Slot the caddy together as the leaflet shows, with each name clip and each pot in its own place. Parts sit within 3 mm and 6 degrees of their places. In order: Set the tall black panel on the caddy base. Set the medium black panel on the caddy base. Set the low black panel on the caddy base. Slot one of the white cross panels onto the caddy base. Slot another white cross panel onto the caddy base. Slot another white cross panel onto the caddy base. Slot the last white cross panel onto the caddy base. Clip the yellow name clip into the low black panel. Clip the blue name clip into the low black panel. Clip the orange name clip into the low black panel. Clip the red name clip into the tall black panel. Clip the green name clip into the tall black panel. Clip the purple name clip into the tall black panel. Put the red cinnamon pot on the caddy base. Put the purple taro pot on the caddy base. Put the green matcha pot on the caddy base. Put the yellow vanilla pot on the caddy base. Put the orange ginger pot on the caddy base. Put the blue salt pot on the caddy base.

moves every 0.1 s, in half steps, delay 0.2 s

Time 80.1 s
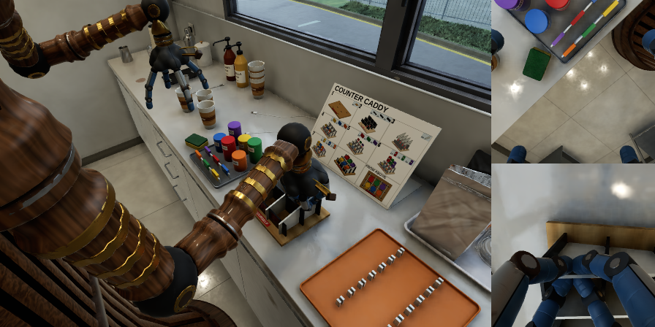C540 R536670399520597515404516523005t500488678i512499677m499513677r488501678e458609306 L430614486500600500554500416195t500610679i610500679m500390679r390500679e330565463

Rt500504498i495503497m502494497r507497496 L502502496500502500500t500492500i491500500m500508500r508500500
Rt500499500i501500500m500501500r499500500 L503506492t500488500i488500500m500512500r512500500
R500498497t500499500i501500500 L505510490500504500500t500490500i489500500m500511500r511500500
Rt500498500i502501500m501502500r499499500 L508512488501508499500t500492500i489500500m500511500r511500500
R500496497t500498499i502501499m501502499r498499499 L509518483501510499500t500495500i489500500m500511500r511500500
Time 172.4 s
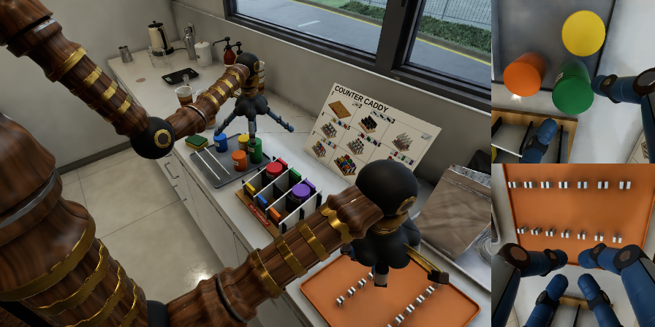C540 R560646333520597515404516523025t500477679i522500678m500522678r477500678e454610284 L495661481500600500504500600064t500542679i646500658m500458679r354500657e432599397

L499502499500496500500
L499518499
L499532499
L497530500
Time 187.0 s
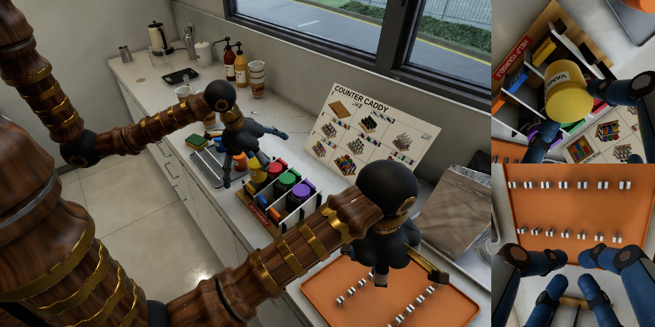C540 R560646333520597515404516523025t500477679i522500678m500522678r477500678e454611285 L497649427527595518446499584052t500536679i624500673m501464679r376500673e377609406

hold
hold
L504500504495500507500
L511502506492500512500
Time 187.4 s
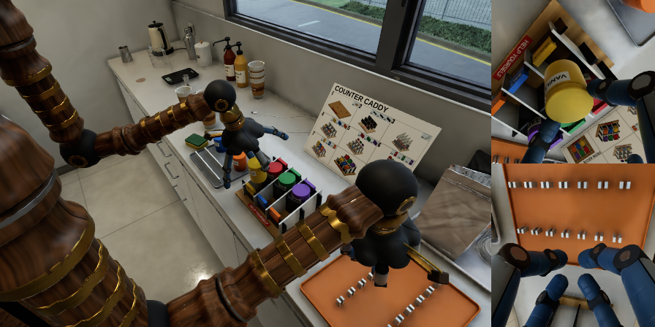C540 R560646333520597515404516523025t500477679i522500678m500522678r477500678e454611285 L497649427527595518446499584052t500536679i624500673m501464679r376500673e377609406

L507508502
L500518500500500503500
L496532501
L494544500
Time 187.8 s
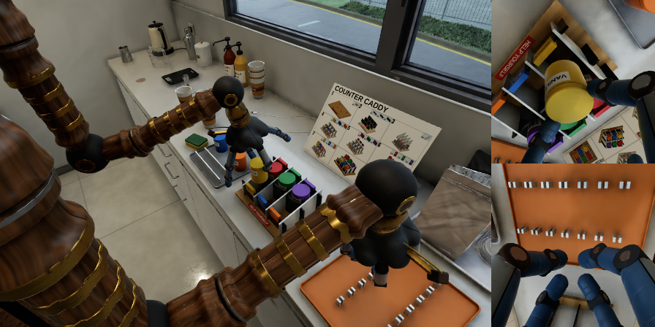C540 R560646333520597515404516523025t500477679i522500678m500522678r477500678e454611285 L499651427522597514446500584052t500536679i624500673m501464679r376500673e384610400

L496556498
L496562498
L496552498
L497534497
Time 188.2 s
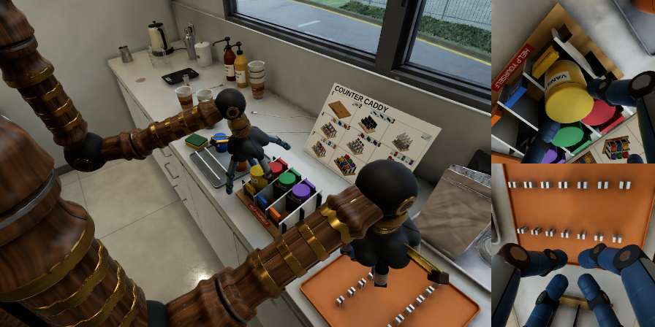C540 R559646333520597515404516523025t500477679i522500678m500522678r477500678e454611285 L498663427521597515446499584052t500536679i624500673m501464679r376500673e381610402

L497516497
hold
L497498500
hold
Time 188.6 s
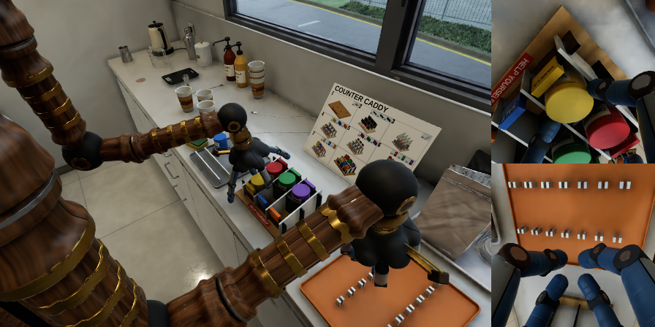C540 R560646333520597515404516523025t500477679i522500678m500522678r477500678e454611285 L498669427521597515446499584052t500536679i624500673m501464679r376500673e380610403

Lt500496498m499506498
Lt500499499m500502499
Lt500501500m500499500
Lt500501500
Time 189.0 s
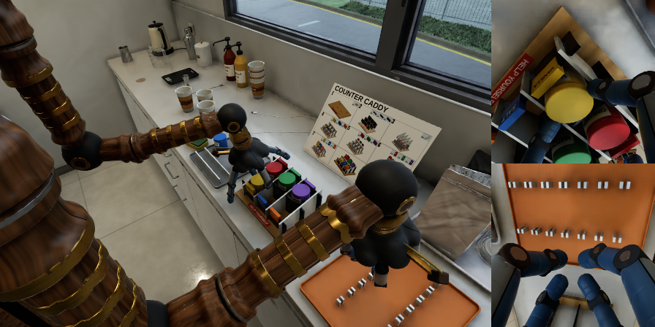C540 R560646333520597515404516523025t500477679i522500678m500522678r477500678e454611285 L498669427522597515446499584052t500536679i624500673m500464679r376500673e380610403

Lt500502500m500498500
Lt500505500i508500495m500495500r492500495
Li515500490r486500490
Li516500489r484500489
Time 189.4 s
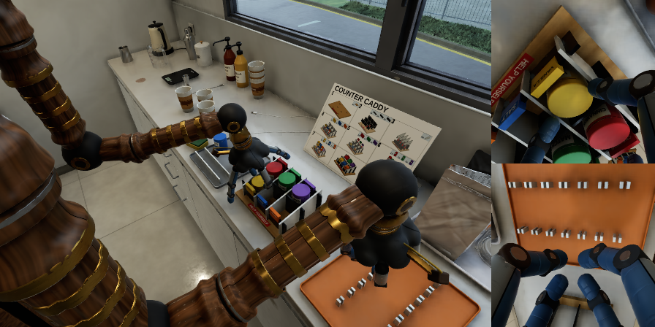C540 R560646333520597515404516523025t500477679i522500678m500522678r477500678e454611285 L498669427522597515446499584055t500537679i624500673m500463679r376500673e380610403

L497496500i514500490r487500491
L497482500i509500493r492500494
L496468504r495500496
L483468532i502500498e497498508
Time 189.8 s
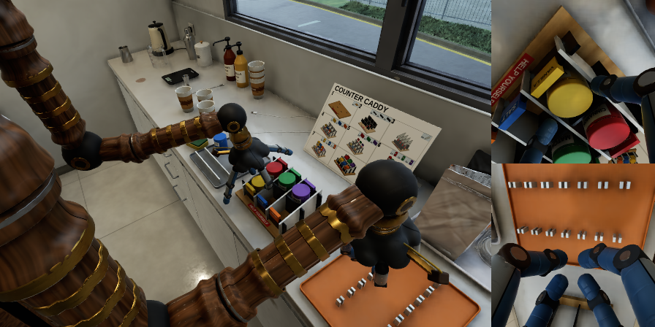C540 R560646333520597515404516523025t500477679i522500678m500522678r477500678e454611285 L498669427522597515446499584064t500542679i640500662m500458679r359500662e380610403

L469476564i503500497e485498519
L458492585e476496522
L453504597499500499500
L452512598
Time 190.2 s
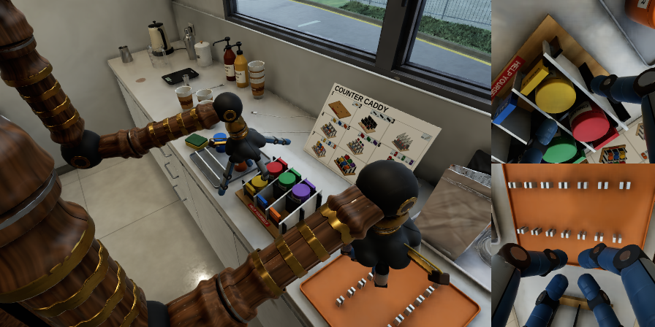C540 R560646333520597516404516523025t500477679i522500678m500522678r477500678e454611285 L495663434522597515446499584064t500542679i643500660m500458679r354500658e378610405

L452514596501500499500
L458514587e481496515
L463514575
L471510557500500497500
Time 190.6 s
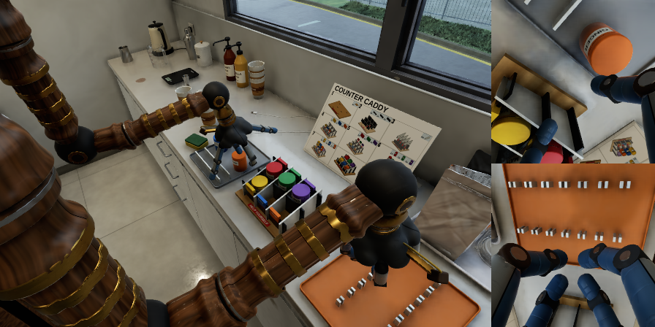C540 R559646333520597515404516523025t500477679i522500678m500522678r477500678e454611285 L483666458522596514447500585064t500542679i643500660m500458679r354500658e371608410

L480506537
L489502518
hold
hold
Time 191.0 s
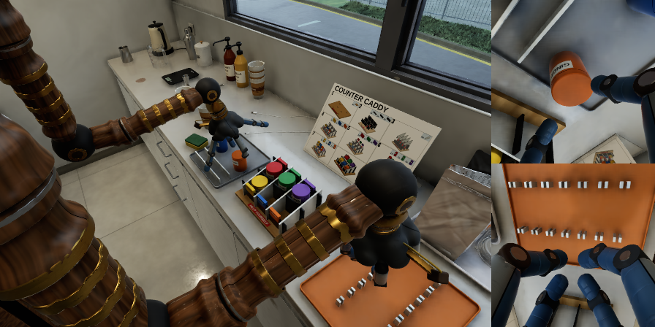C540 R559646333520597515404516523025t500477679i522500678m500522678r477500678e454611285 L478668469524596514447501585064t500542679i643500660m500458679r354500658e370608411

hold
L503496486t500495500i503500497m500506500
L511494471t500490500
L519490450t500495500m500506500
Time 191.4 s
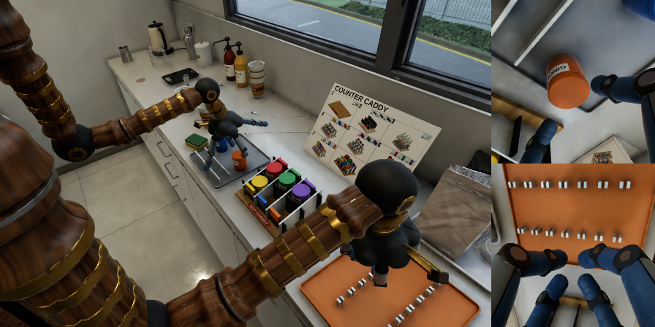C540 R559646333520597515404516523025t500477679i522500678m500522678r477500678e454611285 L478668469524596514447501585064t500542679i643500660m500458679r354500658e369608411

L528488430t500495500i503500497m500506500
L536486418501498501500i503500497m500504499
L541486408t500495498i500501500m500507497r503500503
L541488405t500499499i503500497m500503499r500500499
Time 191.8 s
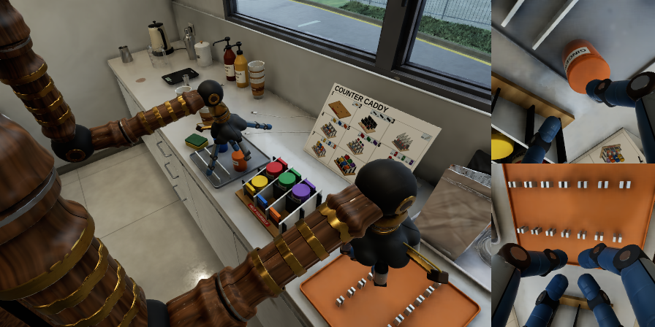C540 R559646333520597515404516523025t500477679i522500678m500522678r477500678e454611285 L483666460524596514447500584050t500534679i643500660m500465679r354500658e370608410

L541492405t500497498i502500498m500506498r502500501e528504486
L536498412t500501501i504500496m500498501r498500498
L530504426t500498500i502500498m500502499r502500502
L521510448t500498500i499500501m500502499r506500505
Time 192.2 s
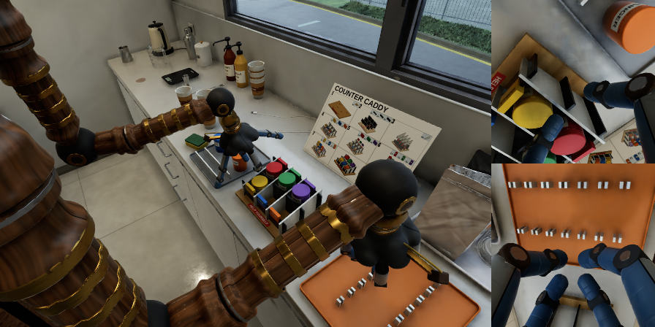C540 R560646333520597515404516523025t500477679i522500678m500522678r477500678e454610285 L492664439523596516446499584041t500531677i641500662m500470677r356500659e375609407

L513514469t500497499i497500503m500504499r508500506
L503512486t500503501i505500496m500497502r497500497
L499504496
Li507500494
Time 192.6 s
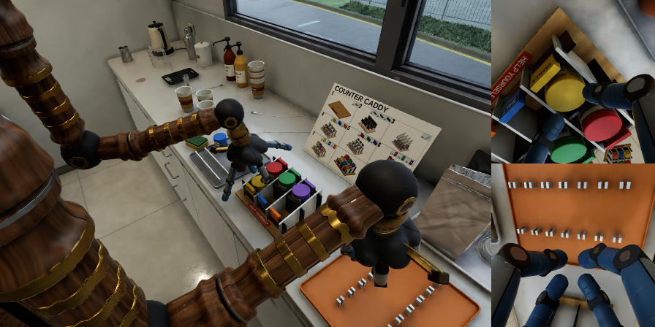C540 R560646333520597515404516523025t500477679i522500678m500522678r477500678e454610285 L498666427523596516446499584036t500528677i639500664m500472677r361500663e379610404

Lr497500498
Li502500498
hold
L497500500
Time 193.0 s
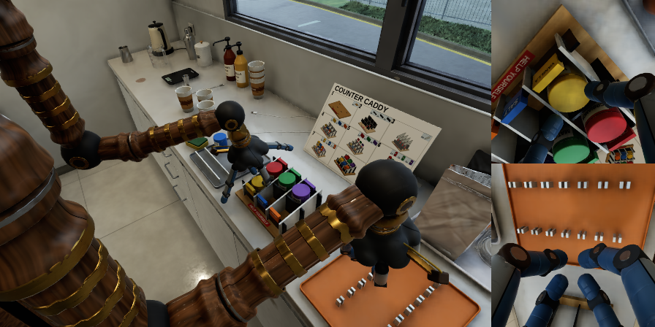C540 R560646333520597515404516523025t500477679i522500678m500522678r477500678e454610285 L498667427523596515446500584044t500532679i645500658m500469679r354500657e379610404

L497504500i503500497
L497506500
L497504500
L497504500
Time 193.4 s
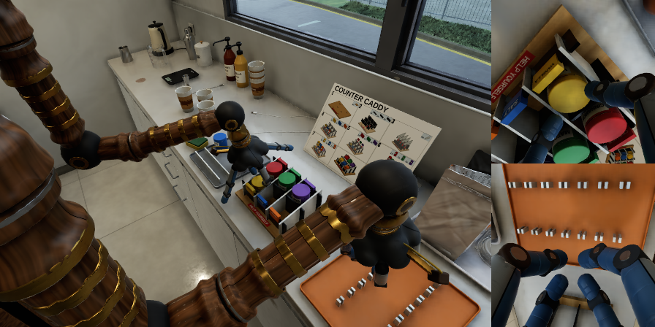C540 R560646333520597515404516523025t500477679i522500678m500522678r477500678e454610285 L498668427523596515446500584044t500532679i643500660m500469679r354500658e378610404

L499506499
L499504499
L497504500
hold
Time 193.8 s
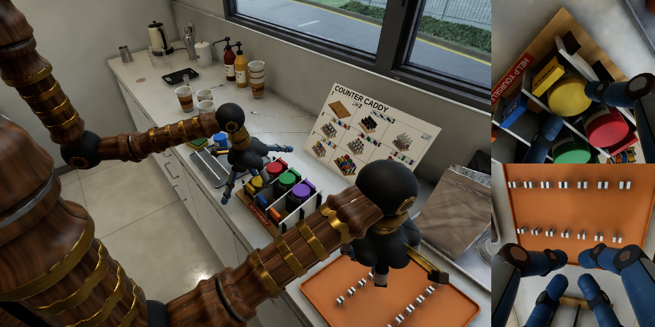C540 R560646333520597515404516523025t500477679i522500678m500522678r477500678e454610285 L498669427523596515446500584044t500532679i644500660m500469679r354500658e378610404

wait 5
L499500501
hold
L497500500m499500500
hold
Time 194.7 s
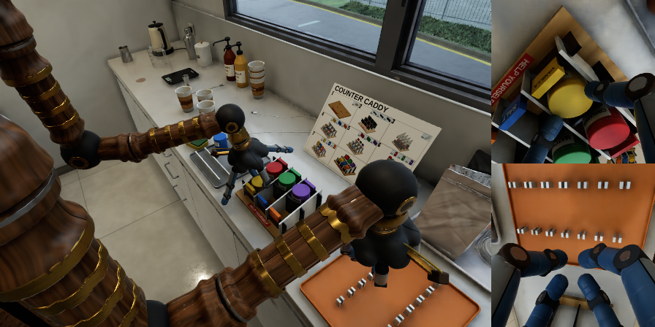C540 R560646333520597515404516523025t500477679i522500678m500522678r477500678e454610285 L498669427523596515446500584044t500532679i644500660m500468679r354500658e378610404

hold
L497500500
L494500500
L493500498500498500500
L493500498m501500500
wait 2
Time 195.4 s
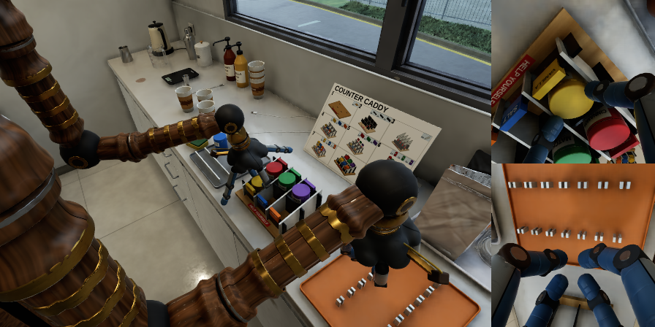C540 R560646333520597515404516523025t500477679i522500678m500522678r477500678e454610285 L497669427523596515445500584044t500532679i644500660m499468679r354500658e378609405

Lm502500500
hold
hold
L496500498500498500500m502500500
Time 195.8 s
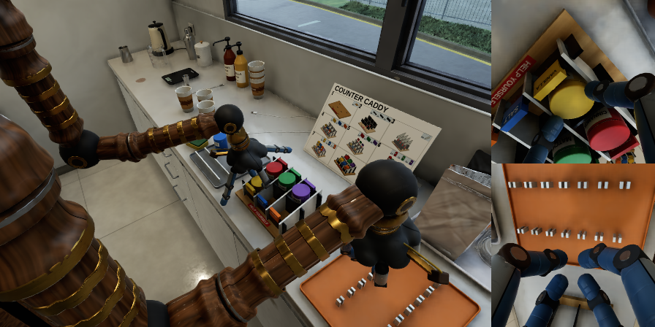C540 R560646333520597515404516523025t500477679i522500678m500522678r477500678e454610285 L497669427523596515445500584044t500532679i644500660m499468679r354500658e377609405

L494500497500496500500
L496500496501496499500
L497500497500496500500m502500501
L497500497500498500500t500499500m502500501
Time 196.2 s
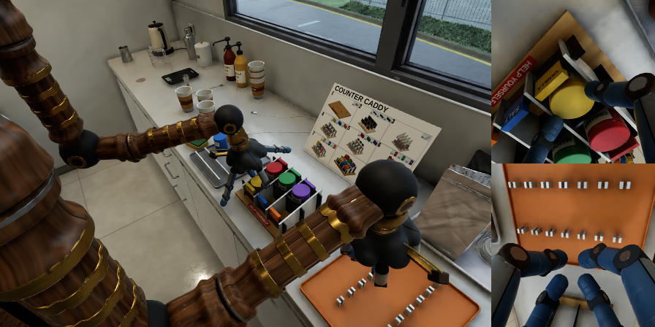C540 R560646333520597515404516523025t500477679i522500678m500522678r477500678e454610285 L496670427522596516443500582044t500532679i644500660m500468679r354500658e377609405

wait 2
Lt500499500
Lm501500500
L497496500
L497492500
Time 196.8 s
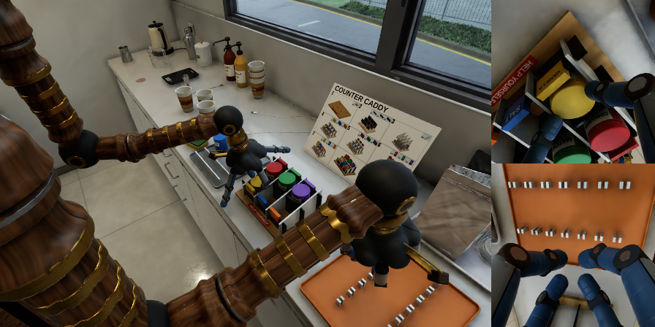C540 R560646333520597515404516523025t500477679i522500678m500522678r477500678e454610285 L496670426523596516442500582044t500532679i644500660m501468679r354500658e377609405

L500486500t500499500m500500499
L500480500
L497470500t500501500m499500500
L494464505t500501500m499500500
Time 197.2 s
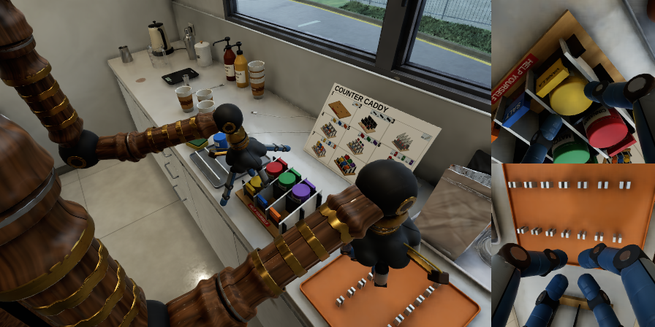C540 R560646333520597515404516523025t500477679i522500678m500522678r477500678e454610285 L496667426523596516442500582043t500531679i644500660m501468679r354500658e377609405

L484470533
L472482567500502500500e485498516
L462496589e478496523
L459510597500504500500e477494519
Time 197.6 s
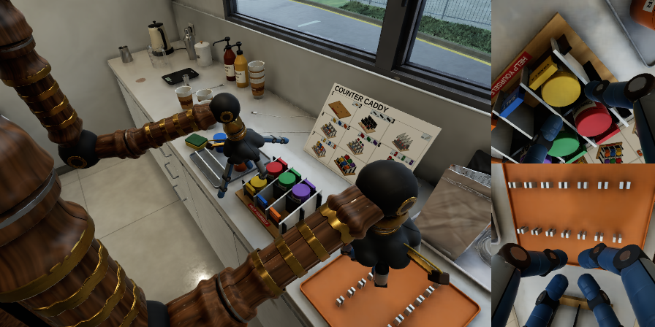C540 R560646333520597516404516523025t500477679i522500678m500522678r477500678e454610285 L494661431522596516443500582044t500532679i644500660m500468679r354500658e377609405

L456518600e478494515
L458520596500502500500e484496512
L461520590501502499500
L464518579501502499500
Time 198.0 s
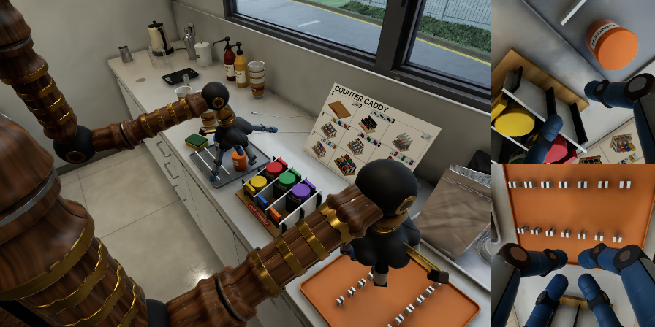C540 R559646333520597515404516523025t500477679i522500678m500522678r477500678e454610285 L485664453523596515445500583044t500532679i644500660m500468679r354500658e371608409

L472514558
L483508537
L492504518
hold
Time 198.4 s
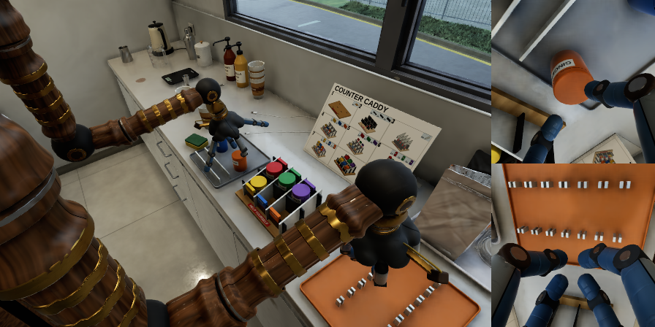C540 R559646333520597515404516523025t500477679i522500678m500522678r477500678e454610285 L478668469523596515446500584044t500532679i644500660m500468679r354500658e370608411

hold
hold
L499498499500502500500
hold
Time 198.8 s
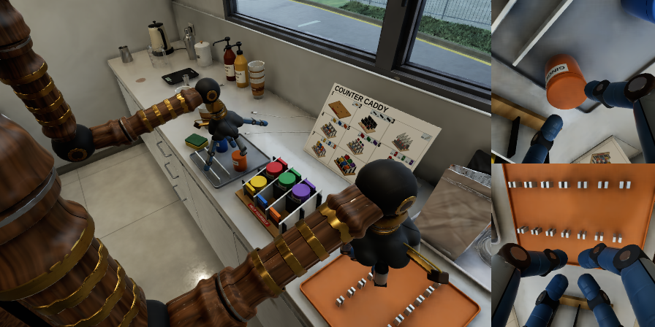C540 R560646333520597515404516523025t500477679i522500678m500522678r477500678e454610285 L478668470523596515446500584044t500532679i644500660m500468679r354500658e370608411

L497500497t500505500m500494500
L497502497t500511500m500489500
L497510497t500511500m500489500
L497526497
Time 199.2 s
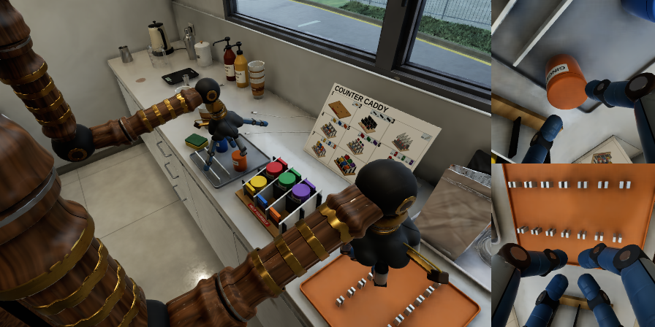C540 R559646333520597515404516523025t500477679i522500678m500522678r477500678e454610285 L478668470523596515447500585049t500535679i644500660m500466679r354500658e370608411

L499532499
L499528499
L499516499
L497506497
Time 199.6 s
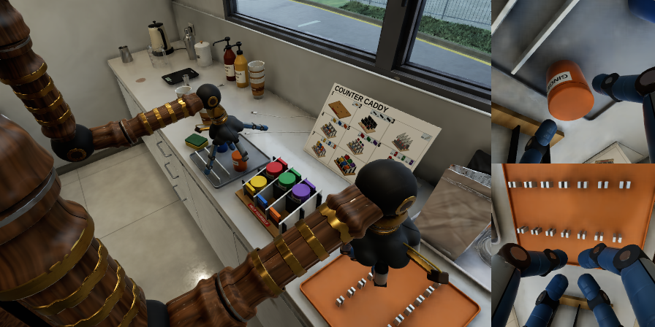C540 R559646333520597515404516523025t500477679i522500678m500522678r477500678e454610285 L478674470523596515447500584068t500544679i644500660m500457679r354500658e369608411

hold
hold
hold
hold
hold
